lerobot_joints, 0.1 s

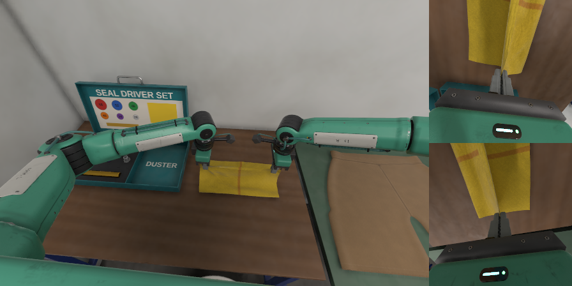R joints 89 39 -112 102 -95 68 -24, 563 -184 88, 0 0 -100, 100 -2 0, 2. L joints 65 28 -80 98 68 -91 -23, 558 80 87, -1 0 -100, -100 2 1, 3. Torso joints 711. Base. Head 5 47. Camera 136 7 682, 67 6 -74, 9 -100 0
{"right_j1.pos": 89.3, "right_j2.pos": 38.6, "right_j3.pos": -112.3, "right_j4.pos": 101.9, "right_j5.pos": -95.4, "right_j6.pos": 67.7, "right_j7.pos": -24.5, "right_grip.pos": 2, "left_j1.pos": 65.0, "left_j2.pos": 27.6, "left_j3.pos": -80.2, "left_j4.pos": 98.0, "left_j5.pos": 68.3, "left_j6.pos": -90.6, "left_j7.pos": -22.6, "left_grip.pos": 3, "t1.pos": 711.5, "forward.pos": 0.0, "left.pos": 0.0, "turn_left.pos": 0.0, "pan.pos": 5.1, "tilt.pos": 47.1}

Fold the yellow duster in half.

{"right_j1.pos": 86.5, "right_j2.pos": 35.9, "right_j3.pos": -112.4, "right_j4.pos": 94.3, "right_j5.pos": -95.5, "right_j6.pos": 66.0, "right_j7.pos": -28.5, "right_grip.pos": 0, "left_j1.pos": 64.6, "left_j2.pos": 25.7, "left_j3.pos": -81.8, "left_j4.pos": 90.8, "left_j5.pos": 67.1, "left_j6.pos": -87.5, "left_j7.pos": -26.7, "left_grip.pos": 4, "t1.pos": 713.1, "forward.pos": -0.1, "left.pos": 0.1, "turn_left.pos": 0.0, "pan.pos": 5.2, "tilt.pos": 47.1}
